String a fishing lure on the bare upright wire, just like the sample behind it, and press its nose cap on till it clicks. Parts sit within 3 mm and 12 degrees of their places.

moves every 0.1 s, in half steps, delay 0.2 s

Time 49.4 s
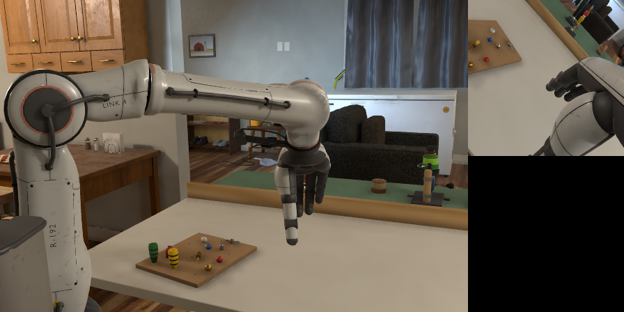C512 R528590487500600500511500599136t521485675i530648677m506649678r482650673l460647646e436519411

hold
B500502499
B501506497
R498498500 B501512493
B502518489
B502524486
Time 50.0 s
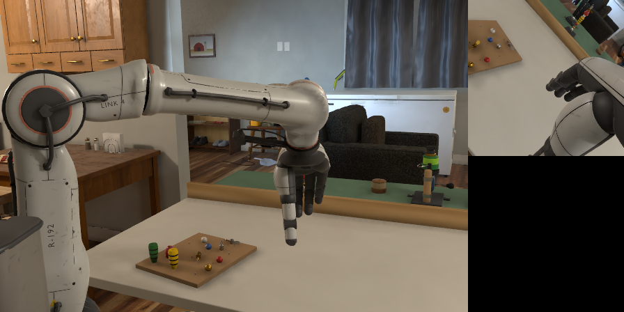C512 R527590486500600501512499599136t521485675i530648677m506649678r482650673l460647646e435519411

B503530484
B504535480
B505540477
R498500500 B505546474
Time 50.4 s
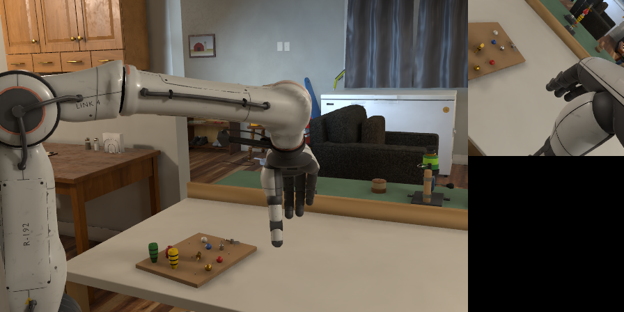C512 R520590484500600501516500599136t521485675i530648677m506649678r482650673l460647646e426519413

B506550471
B506554469
B507558467
B508562465
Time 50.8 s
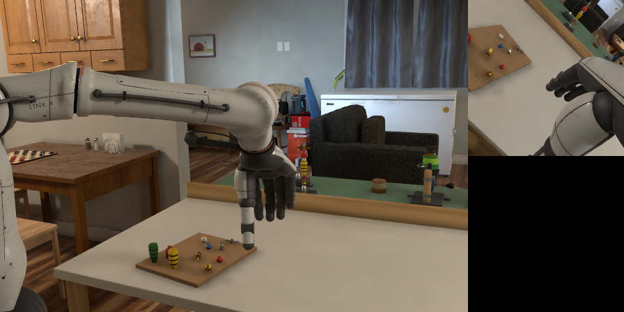C512 R507590482500600501524499597136t521485675i530648677m506649678r482650673l460647646e408519418

B508565462
B508567461
B509570460
B509571459
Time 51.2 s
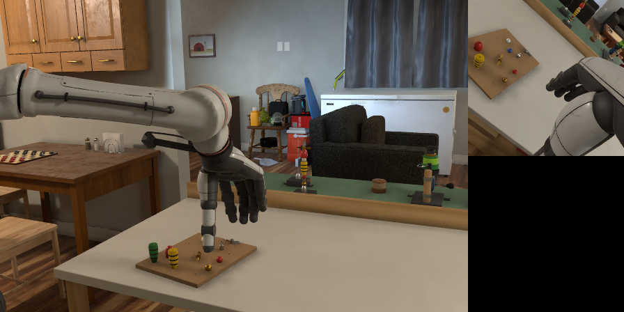C512 R490590480500600500535500594136t521485675i530648677m506649678r482650673l460647646e385519427

B510573458
B510573458
B510574458
B509573458
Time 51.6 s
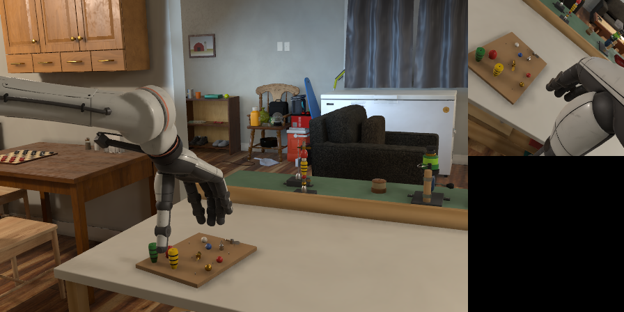C512 R470590480500600501546499589136t521484675i530648677m506649678r482650673l460647646e360519441

B509573458
B509571459
B509570460
B508567462
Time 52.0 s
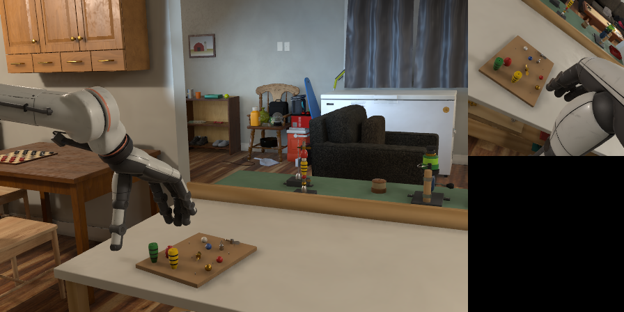C512 R449590483500600500557499582136t521484675i530648677m506649678r482650673l460647646e335519458

B508564463
B508561464
B507558466
B506555469
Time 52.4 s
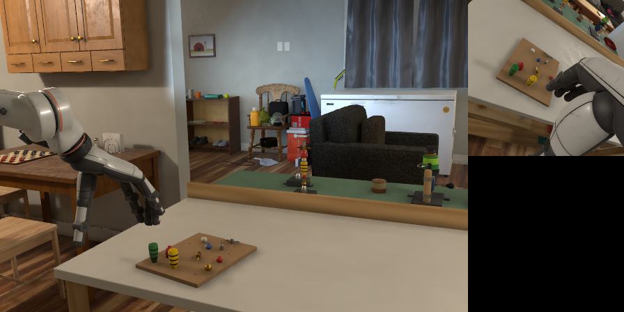C512 R431590488500600500566499575136t521484675i530648677m506649678r482650673l460647646e314519476

B506551471
B505545474
B505540477
B504534480
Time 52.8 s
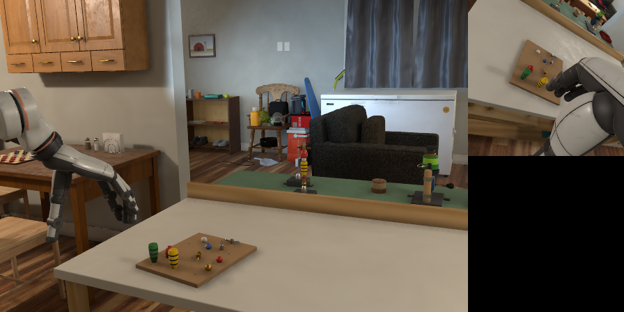C512 R417590494501600500573499569136t521484675i530648677m506649678r482650673l460647646e299519493

B503529483
B502523487
B502518490
B501512493
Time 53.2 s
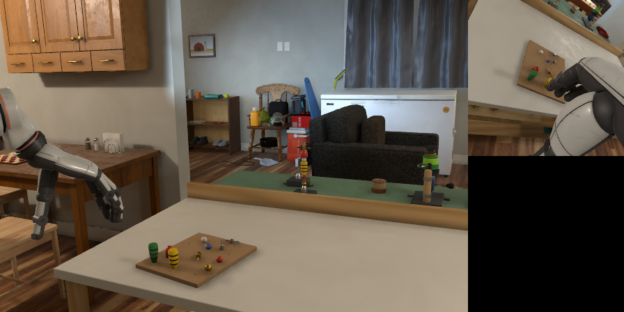C512 R409590497501600500577499564136t521484675i530648677m506649678r482650673l460647646e291519505

hold
hold
hold
hold
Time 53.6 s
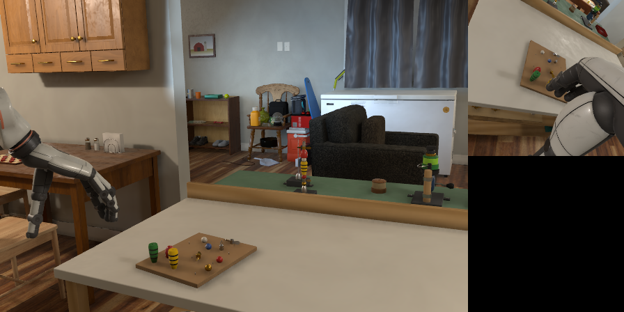C512 R407590499501600500578499563136t521484675i530648677m506649678r482650673l460647646e288519509

hold
hold
B502503498
B504507494
B506512490
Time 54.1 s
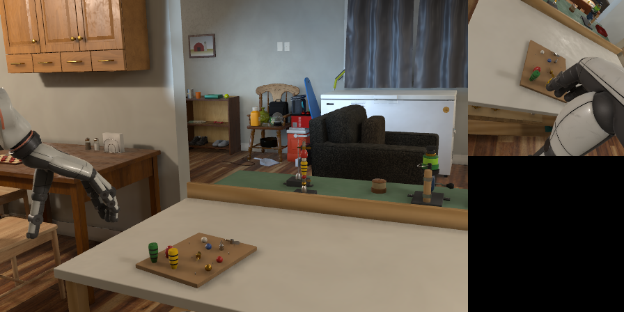C512 R407590498500600500578500563136t521484675i530648677m506649678r482650673l460647646e288519509

B509517486
B512521483
B514525479
B516530476
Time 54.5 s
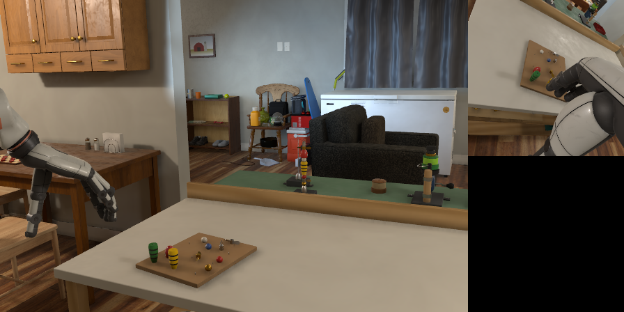C512 R405590500500600500580499560136t521484675i530648677m506649678r482650673l460647646e287519513

B518534472
B520537469
B523541466
B525544463
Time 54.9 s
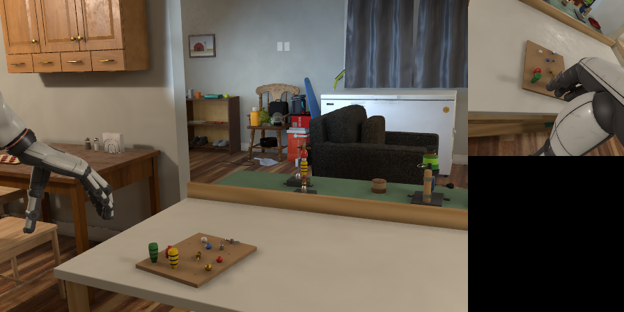C512 R402590505500600500584499554136t521484675i530648677m506649678r482650673l460647646e285519526

B527548460
B529550458
B531553456
B532556453
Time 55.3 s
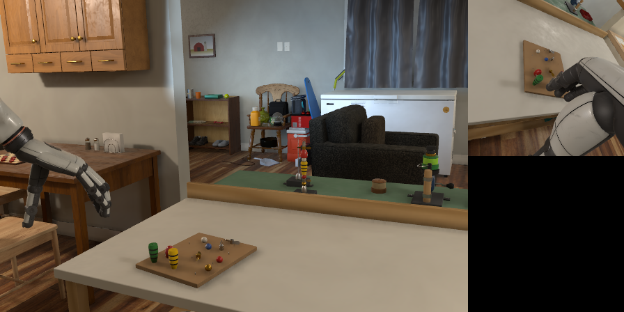C512 R399590513500600500590499544136t521484675i530648677m506649678r482650673l460647646e285519546

B533558451
B535560450
B536561449
B537563447
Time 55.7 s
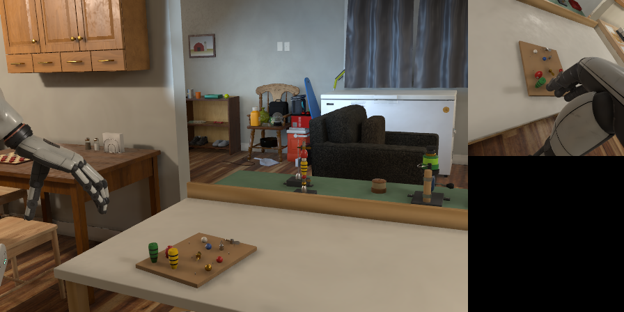C512 R395590523501600500595499531136t521484675i530648677m506649678r482650673l460647646e288519572

B537564446
B538564446
B538564445
B538564445
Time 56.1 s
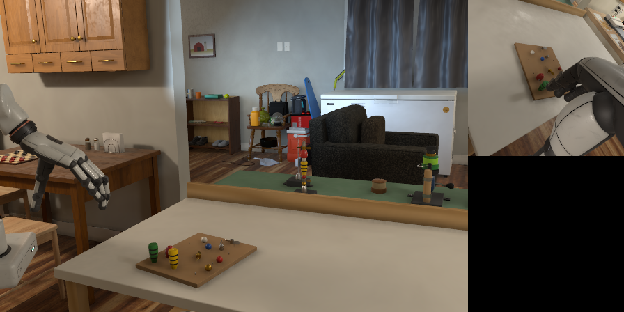C512 R394590533501600500598499517136t521484675i530648677m506649678r482650673l460647646e295519600

B537564446
B537564447
B537564447
B537563447
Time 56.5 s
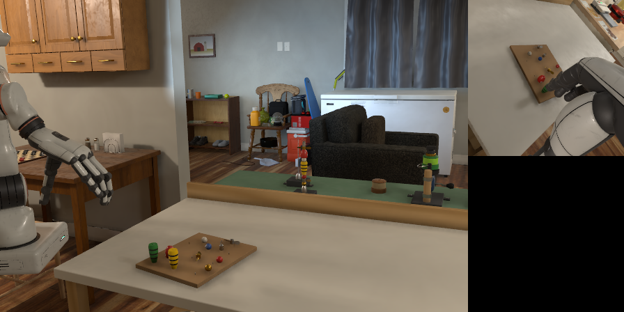C512 R394590545501600500600499501136t521484675i530648677m506649678r482650673l460647646e307519627

B536561448
B534559450
B533557452
B532555454
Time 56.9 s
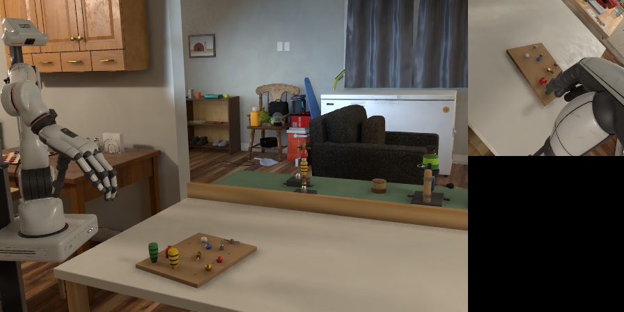C512 R395590557501600500599499485136t521484675i530648677m506649678r482650673l460647646e323519652

B530552457
B528549459
B526547461
B525544463
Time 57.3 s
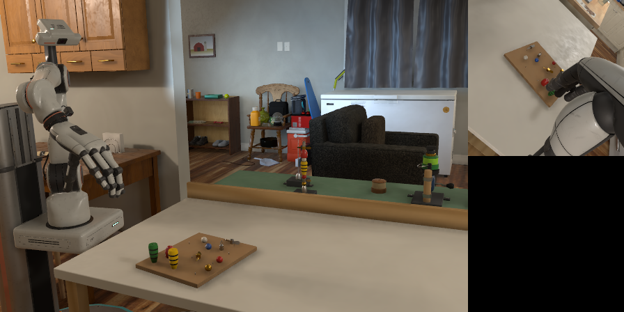C512 R399590568501600500595499470136t521484675i530648677m506649678r482650673l460647646e340519671

B523540466
B520536470
B517532473
B515528477
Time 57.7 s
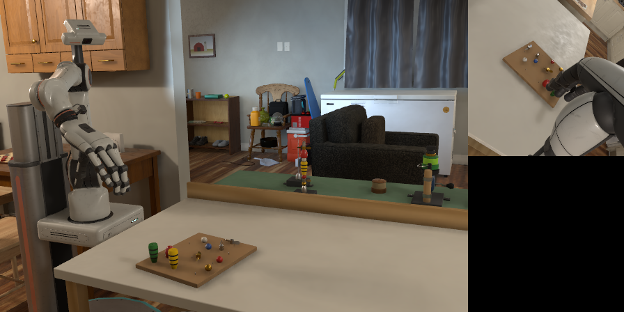C512 R402590575500600500592499460136t521484675i530648677m506649678r482650673l460647646e355519684

B513523481
B511519484
B508515487
B505511491
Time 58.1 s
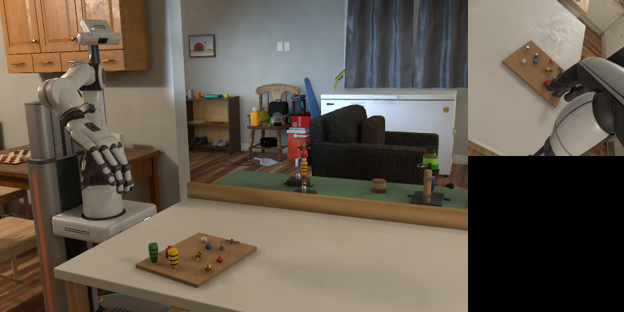C512 R405590579500600500589499455136t521484675i530648677m506649678r482650673l460647646e366519692

B503506495
hold
hold
hold
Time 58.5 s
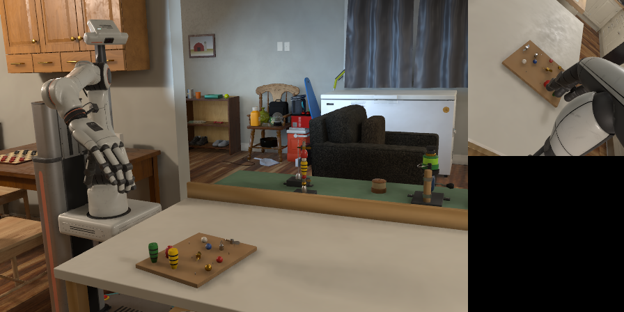C512 R406590581500600500588500452136t521484675i530648677m506649678r482650673l460647646e370519695

hold
hold
R500494502
R500484502e500484500
R500470500e500468500
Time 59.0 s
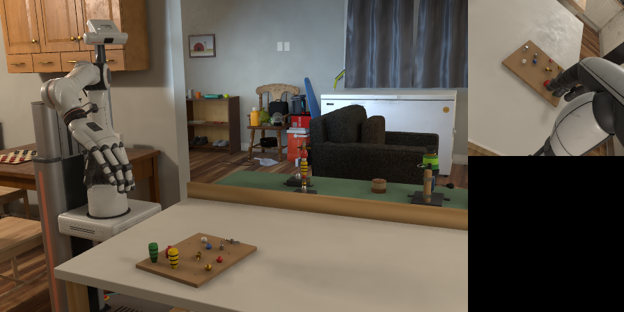C512 R406590580500600500588500452136t521484675i530648677m506649678r482650673l460647646e370519695

R500458500e500458500
R500450500e500458500
R500446502e500458500
R500452502e500458500
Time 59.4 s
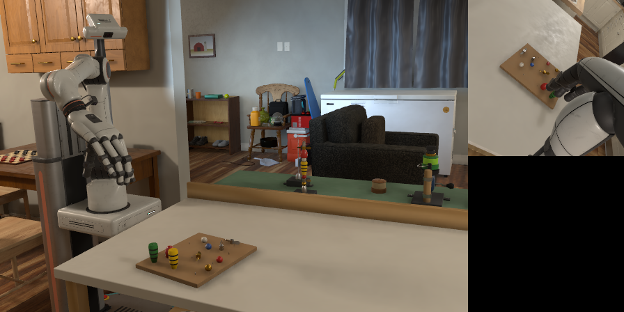C512 R406583580500600500588500452136t521484675i530648677m506649678r482650673l460647646e370514695

R500456500e500458500
R500458500e500458500
R500458500e500458500
R500460502e500458500
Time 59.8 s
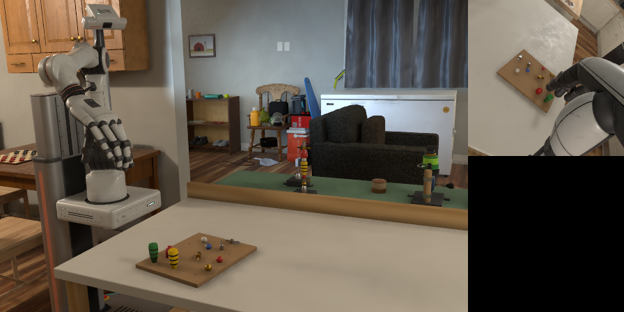C512 R406574580500600500588500452136t521484675i530648677m506649678r482650673l460647646e370504695

R500460502e500458500
R500458502e500458500
R500456500e500458500
R500458500e500458500
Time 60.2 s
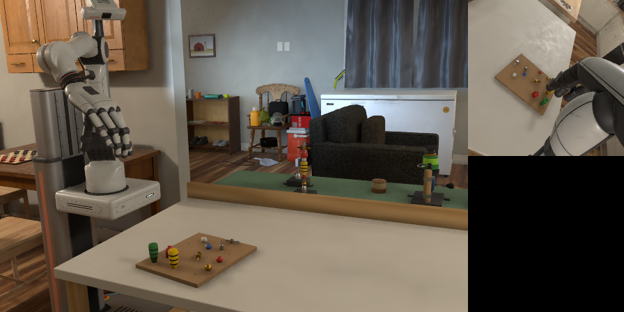C512 R406564581500600500588500452136t521484675i530648677m506649678r482650673l460647646e370495695

R500460500e500458500
R500464502e500458500
R500476502e500464500
R500488502
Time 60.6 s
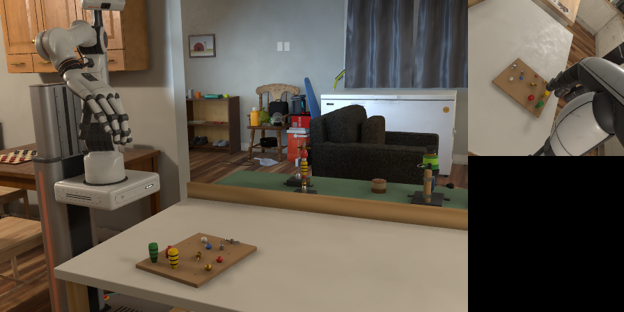C512 R406556580500600500588500452136t521484675i530648677m506649678r482650673l460647646e370486695

hold
hold
hold
R500498500
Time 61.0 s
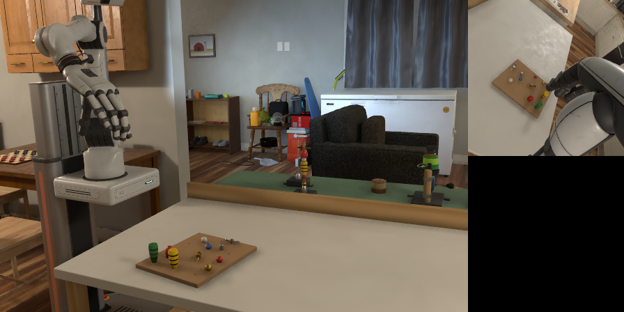C512 R406553581500600500588500452136t521484675i530648677m506649678r482650673l460647646e370482695

hold
Ri499500500m500493500r500499500
Ri496500500m500459494r500474501l501492504
Ri493500500m501425465r501432485l504456508
Ri493500499m503428440r503413443l509416484
Rm504458438r503440428l509420443
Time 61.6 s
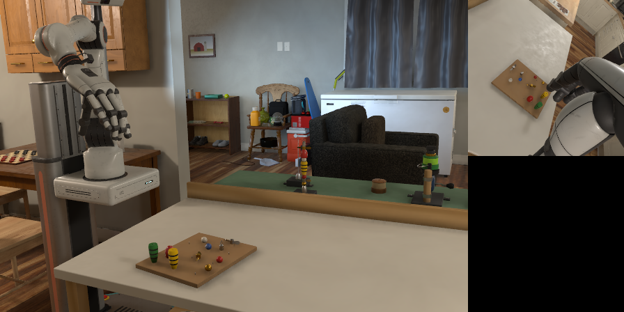C512 R406553580500600500588500452136t521485675i529648677m506636678r482643673l460645647e370482694

Rm502487463r502478441l506459436
Rr501498474l501494461
Rm500499496l500502485
R502500500t500502500i500499500r500500497l501500493
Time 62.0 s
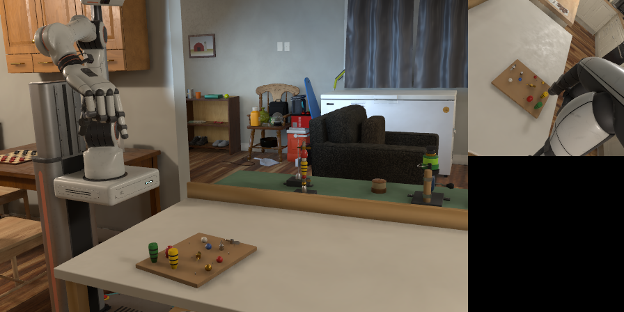C512 R406553580500600500588500452097t521484675i522643678m509562608r485557599l469555594e370482695

R514502490t500507501i500494500
R530506476t500512501i500491500r500500499
R550518458500504502500t500516501i500492499
R564530446500510502500t500514500i500491499
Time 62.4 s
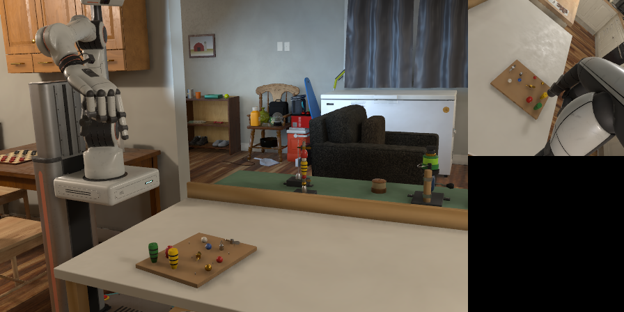C512 R408553579500600500588500452089t522489676i522638679m509562606r486557594l470556585e370482694

R572540442500516500500t500513500i500489500
R570544444498522498500t500512500i500488500
R570550444496526498500t500512500i500488500
R568552444496528498500t500511500i500489496
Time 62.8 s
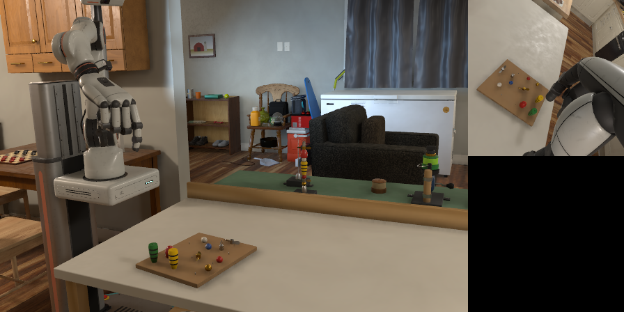C512 R421560567499600502583502444064t522507676i522624678m509562606r486557594l470555584e372483682

R568554446496528498500t500510496i500488489
R568556446494530498500t500509490i501488481
R566560448494532500500t501510483i502489483
R564560448496532500500i502490490
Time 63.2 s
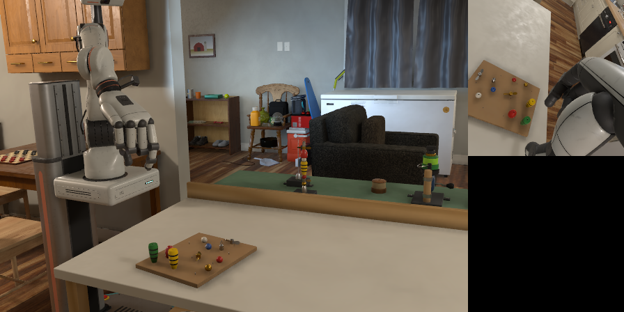C512 R436572555500600502570502429041t522522675i522607670m509562606r486557594l470555584e378486671

R564562448496532498500t500503491i501490497
R562564450494530498500t501507494i501494500
R562566452494530500500t501511496i500495500
R560566452496530500500
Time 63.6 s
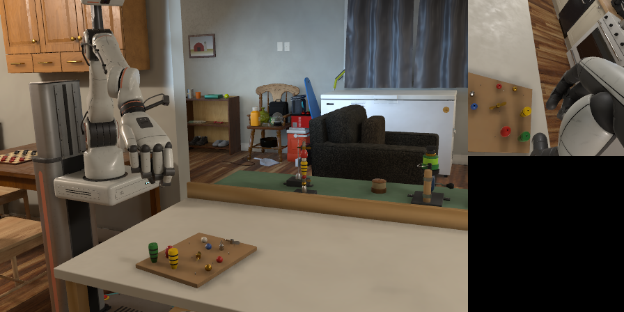C512 R449586543500600502551502414026t523530658i524594657m509562606r486557594l470555584e386491659

R558570452496530500500t500500501i500499499
R556572454496528500500t500498499i501497499m500500498r500500499l500500499
R556576456496528500500t500499499i500499500m500501500r500500501l501500500
R552578458494526500500
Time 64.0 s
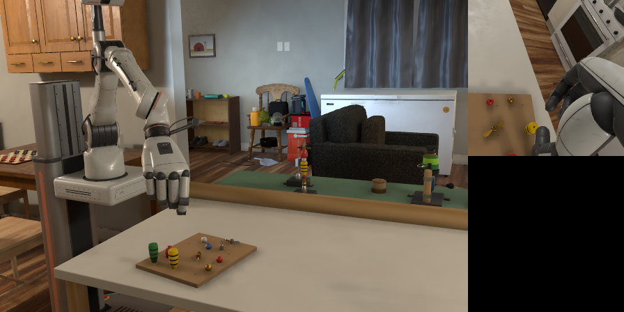C512 R462601532499600502532502405017t524538656i524592657m509562606r486557594l470555584e397501647

R546576462494520500500t501504499i500498499m500501500r500501499l501500500
R538572468496516498500t501503500i500501500m500500501r500501500
R528560476t501503500
R516542486i500501500r500500501
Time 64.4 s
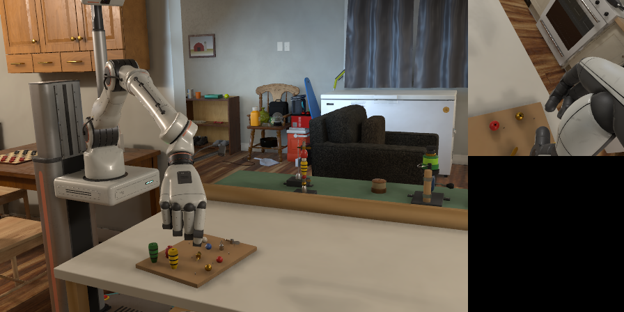C512 R473618523499600501516501401015t524540654i525590656m509562605r486557593l470556584e409517637

R506518494t500501500
R500504498
hold
hold
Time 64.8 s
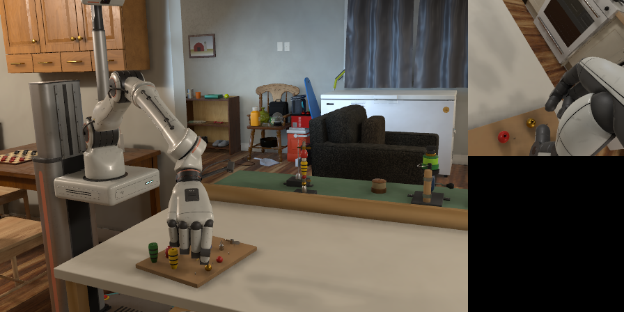C512 R477626520500600501513501401013t525542654i525591656m509562606r486557594l470556584e413525633

hold
hold
R498496504
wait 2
R498496502
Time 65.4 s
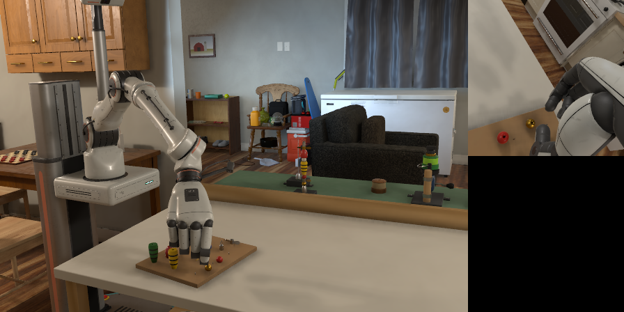C512 R477626520500600500513500401013t524542654i525591656m509562606r486557594l470556584e413525633

hold
hold
R504512504
R510524506
R510532506
